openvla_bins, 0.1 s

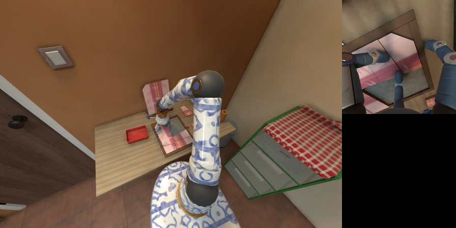R -67 88 841, -9 55 83, 49 -71 52, 63, tips 0 -28 132, 54 31 147, -25 15 133. Base. Camera 1499, 0 -68 -74

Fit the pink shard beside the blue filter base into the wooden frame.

128 125 125 128 128 128 114 128 128 128 128 128 128 128 128 128 128 128 128
